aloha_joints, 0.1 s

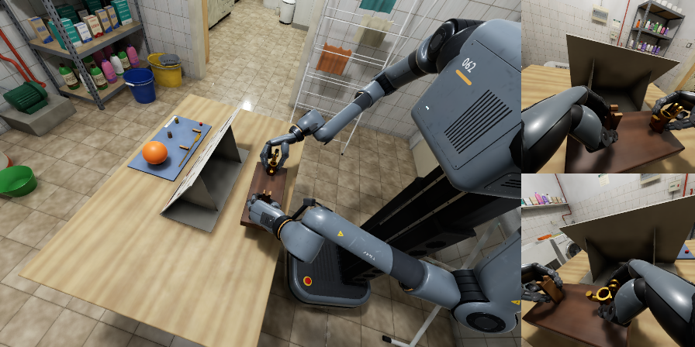R joints -5 47 -44 110 6 -15 90, 470 -97 919, 10 76 -64, 99 -13 -1, 20, tips 16 26 123, 25 62 124, 6 63 124, -13 42 57. L joints -6 21 -22 108 52 -44 21, 488 53 922, -10 -76 -65, -99 13 0, 18, tips 17 -29 123, 25 -63 124, 6 -63 124, -14 -43 56. Torso joints 806. Base. Camera 557 416 1510, -6 -62 -78, -99 -7 13
[-0.103, 0.358, -0.388, 1.887, 0.903, -0.770, 0.367, 0.19, 0.017, -0.029, 0.123, 0.025, -0.063, 0.124, 0.006, -0.063, 0.124, -0.014, -0.043, 0.056, -0.093, 0.821, -0.762, 1.924, 0.097, -0.267, 1.575, 0.21, 0.016, 0.026, 0.123, 0.025, 0.062, 0.124, 0.006, 0.063, 0.124, -0.013, 0.042, 0.057, 0.806, 0.000, 0.000, 0.000]

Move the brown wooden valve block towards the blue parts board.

[-0.171, 0.365, -0.362, 1.996, 0.837, -0.795, 0.440, 0.03, 0.021, -0.060, 0.111, 0.024, -0.048, 0.119, 0.006, -0.047, 0.117, -0.013, -0.042, 0.056, -0.040, 0.898, -0.811, 1.977, 0.093, -0.262, 1.631, 0.05, 0.020, 0.059, 0.110, 0.024, 0.046, 0.118, 0.006, 0.048, 0.117, -0.013, 0.041, 0.057, 0.806, 0.000, 0.000, 0.000]
